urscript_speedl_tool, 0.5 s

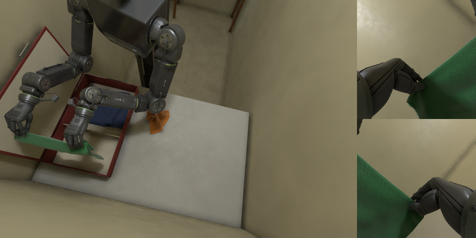R -522 712 189, -16 71 -68, -15 -70 -69, 3, tips 12 29 104, 19 45 106, 3 44 108, -11 39 102, -24 40 92. L -335 711 146, -16 71 -69, 16 70 69, 1, tips 15 -30 105, 18 -46 107, 3 -43 106, -11 -38 102, -23 -40 92. Base. Camera 1097, 9 93 35, 99 -10 0

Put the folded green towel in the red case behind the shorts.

speedl(in_tool([0.002, -0.014, 0.059, 0.11, 0.00, 0.00]), a=5) # right
rq_move(255) # right
set_thumb([0.000, 0.000, 0.000]) # right
set_index([0.000, 0.000, 0.000]) # right
set_middle([0.000, 0.000, 0.000]) # right
set_ring([0.000, 0.000, 0.000]) # right
set_little([0.000, 0.000, 0.000]) # right
speedl(in_tool([-0.001, 0.015, 0.059, -0.12, 0.00, 0.00]), a=5) # left
rq_move(254) # left
set_thumb([0.000, 0.000, 0.000]) # left
set_index([0.000, 0.000, 0.000]) # left
set_middle([0.000, 0.000, 0.000]) # left
set_ring([0.000, 0.000, 0.000]) # left
set_little([0.000, 0.000, 0.000]) # left
set_base([0.000, 0.000, 0.000])
